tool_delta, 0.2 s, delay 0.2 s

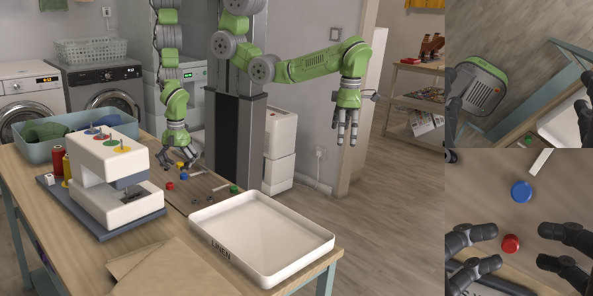R -147 581 1181, 0 100 -1, 96 0 -28, 36, tips 19 -26 131, 18 26 131, -18 25 130, -18 -25 131. L 388 423 1125, 0 100 0, -15 0 -99, 126, tips 18 74 147, 18 -74 147, -18 -74 147, -18 74 147. Base. Camera 1422, 1 39 92, 100 -1 0

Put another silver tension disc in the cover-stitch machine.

R500501500500500500499i500500499m500500500r500500499 L501501501 B494551455
